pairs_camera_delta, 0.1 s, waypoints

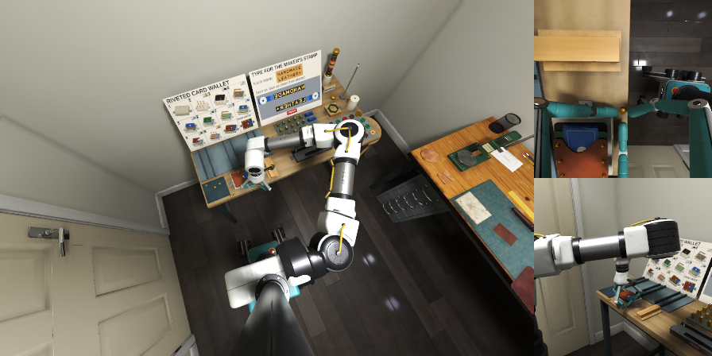R -50 41 1023, 0 36 93, -10 93 -36, 19, tips 0 -16 168, 13 8 167, -14 8 167. Camera 967, 0 -36 -93

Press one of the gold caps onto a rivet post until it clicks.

position x=+0 y=+6 z=+18 rotation rx=-0.1 ry=-0.2 rz=+0.0 grip=-1 thumb thumb_x=+0 thumb_y=+0 thumb_z=+0 index index_x=+0 index_y=+0 index_z=+0 middle middle_x=+0 middle_y=+0 middle_z=+0
